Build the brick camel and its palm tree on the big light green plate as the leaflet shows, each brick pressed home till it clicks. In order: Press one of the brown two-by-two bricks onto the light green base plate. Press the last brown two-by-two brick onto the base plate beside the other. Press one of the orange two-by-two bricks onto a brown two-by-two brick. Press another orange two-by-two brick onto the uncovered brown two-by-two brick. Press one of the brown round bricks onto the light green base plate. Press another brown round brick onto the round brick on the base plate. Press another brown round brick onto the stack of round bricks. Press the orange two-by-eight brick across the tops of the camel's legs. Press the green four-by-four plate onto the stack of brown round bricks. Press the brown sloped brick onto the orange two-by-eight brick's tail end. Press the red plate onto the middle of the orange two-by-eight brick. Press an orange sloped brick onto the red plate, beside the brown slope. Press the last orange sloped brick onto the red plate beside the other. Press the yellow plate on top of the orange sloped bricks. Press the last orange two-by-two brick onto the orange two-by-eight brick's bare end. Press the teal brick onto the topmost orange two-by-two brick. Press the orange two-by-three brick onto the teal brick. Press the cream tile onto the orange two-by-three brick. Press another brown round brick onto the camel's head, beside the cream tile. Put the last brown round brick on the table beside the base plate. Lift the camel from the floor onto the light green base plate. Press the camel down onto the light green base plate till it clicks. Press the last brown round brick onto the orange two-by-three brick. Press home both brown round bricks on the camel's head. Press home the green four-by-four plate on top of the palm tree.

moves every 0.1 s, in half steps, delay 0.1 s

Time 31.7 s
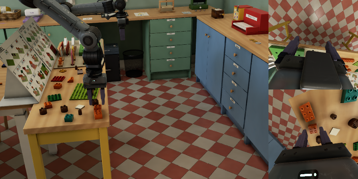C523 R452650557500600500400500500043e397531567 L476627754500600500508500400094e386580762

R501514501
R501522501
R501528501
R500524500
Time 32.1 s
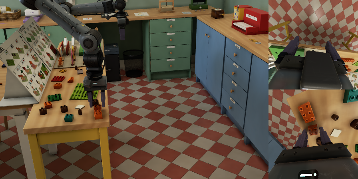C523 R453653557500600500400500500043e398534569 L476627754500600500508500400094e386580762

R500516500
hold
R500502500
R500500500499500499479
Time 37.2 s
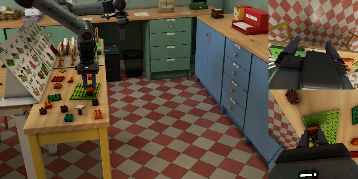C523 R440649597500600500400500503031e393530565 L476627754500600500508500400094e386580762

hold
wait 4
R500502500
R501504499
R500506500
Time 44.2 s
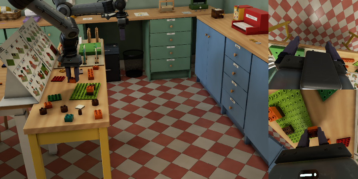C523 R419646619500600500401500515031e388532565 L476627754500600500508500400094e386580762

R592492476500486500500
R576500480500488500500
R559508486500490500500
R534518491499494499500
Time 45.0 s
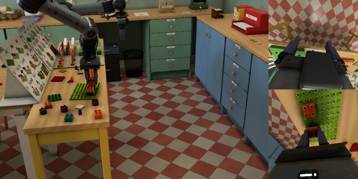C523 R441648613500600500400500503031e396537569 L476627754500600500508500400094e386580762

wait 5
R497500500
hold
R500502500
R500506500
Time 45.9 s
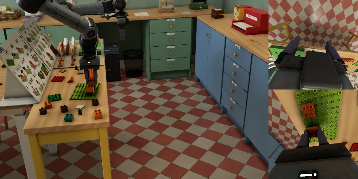C523 R440648613500600500400500503031e396537569 L476627754500600500508500400094e386580762

R500508500
R500514500
R500520500
R500522500
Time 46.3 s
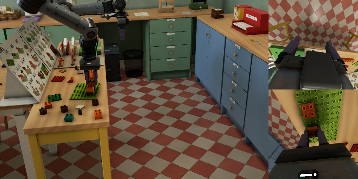C523 R440650613500600500400500503031e396538570 L476627754500600500508500400094e386580762

hold
R499512501500500500500
R499504501
R500502500
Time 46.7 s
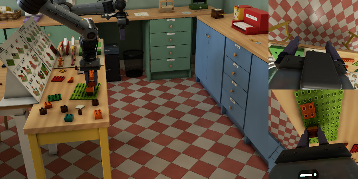C523 R440650613500600500400500503031e396538570 L476627754500600500508500400094e386580762

hold
hold
R500502500500500500510
R500502500500500500509
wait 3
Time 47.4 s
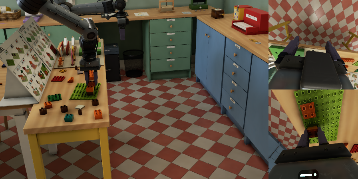C523 R440650613500600500400500503031e396538570 L476627754500600500508500400094e386580762

hold
R500494500
R500482500
R501464499
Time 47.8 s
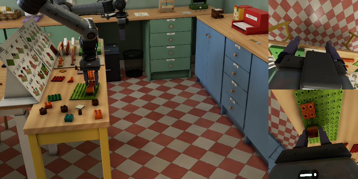C523 R440650613500600500400500503040e396538570 L476627754500600500508500400094e386580762

R500448500
R503448494
R504462482500496500500
R507482462500490500503
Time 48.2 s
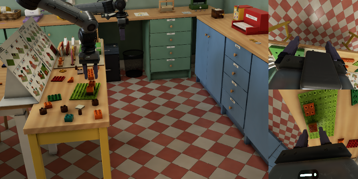C523 R441639612500600500400500503040e395531566 L476627754500600500508500400094e386580762

R511498438500486500500
R515508419500482500500
R517514409500480500500
R515520408500478500500
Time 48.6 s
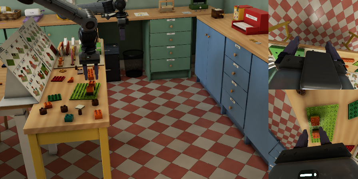C523 R443639597500600500400500490042e393526563 L476627754500600500508500400094e386580762

R515524408500478500500
R517528415500480500500
R514530426500482500500
R510530448500488500500
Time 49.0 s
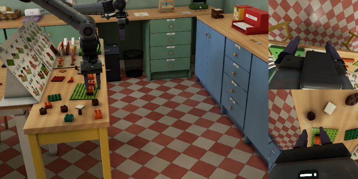C523 R446644579500600500403500476043e393526563 L476627754500600500508500400094e386580762

R504526470499494499500
R501518487
R501508496
R501502499
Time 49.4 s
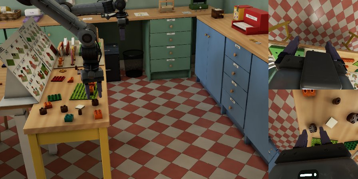C523 R448649572500600500405500470043e394529565 L476627754500600500508500400094e386580762

hold
hold
R500506500
R501512499e510504504
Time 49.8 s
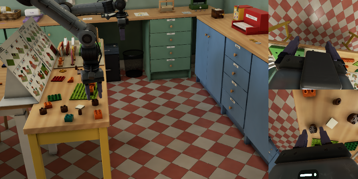C523 R448650571500600500405500470043e394529565 L476627754500600500508500400094e386580762

R501522501
R503528500
R499524501
R500516500
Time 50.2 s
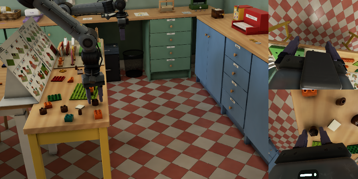C523 R448655571500600500404500470043e396532567 L476627754500600500508500400094e386580762

hold
R500502500
R500500500500500500479
hold
hold
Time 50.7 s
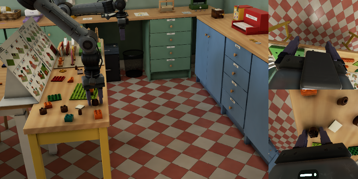C523 R448656571500600500405500470043e396533568 L476627754500600500508500400094e386580762

hold
hold
hold
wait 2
R500486500
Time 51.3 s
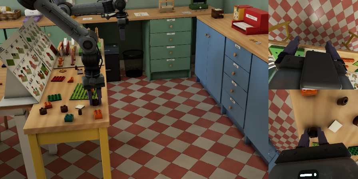C523 R448656571500600500405500470031e396533568 L476627754500600500508500400094e386580762

R499470501
R494450509500502500500
R489438523501504501500
R478444548501508501500
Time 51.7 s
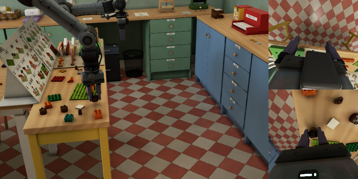C523 R448650572500600500404500471031e394528565 L476627754500600500508500400094e386580762

R466458571500512500500
R461474585500514500500
R459488589501514501500
R458498591501514501500
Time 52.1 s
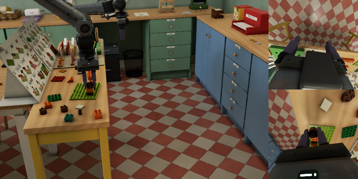C523 R441640587500600500402500479031e390521562 L476627754500600500508500400094e386580762

R457504592500514500500
R457510589500516500500
R457514589501516501500
R459518589501514501500
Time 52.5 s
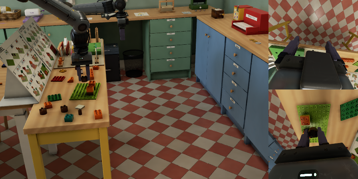C523 R432640607500600500400500491031e390526563 L476627754500600500508500400094e386580762

R462524586500512500500
R466536574500512500500
R473544555500510500500
R485540530
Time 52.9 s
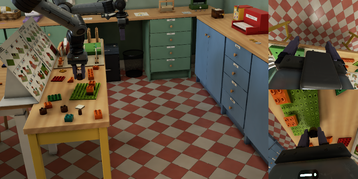C523 R423646625500600500400500501031e392537568 L476627754500600500508500400094e386580762

R494530511e507518513
R500516500500500500500
R501504499
hold
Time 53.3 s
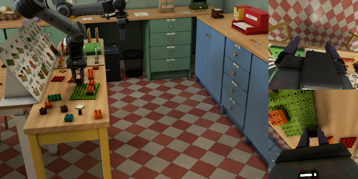C523 R421653630500600500400500503031e393542571 L476627754500600500508500400094e386580762

hold
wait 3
R500502500
R501504499
R500506500
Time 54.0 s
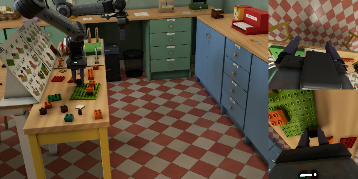C523 R421653630500600500400500503031e393542571 L476627754500600500508500400094e386580762

R500508500
R500514500
R500520500
R500520500
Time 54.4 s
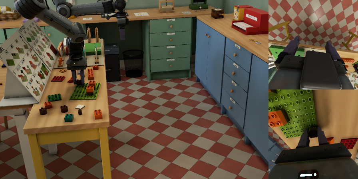C523 R421654629500600500400500503031e392543572 L476627754500600500508500400094e386580762

R500520500
R500512500
R500504500
R500502500
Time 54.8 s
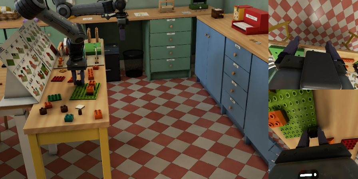C523 R421655629500600501400500503031e392543572 L476627754500600500508500400094e386580762

hold
hold
R500502500499502499510
R500502500499502499509
hold
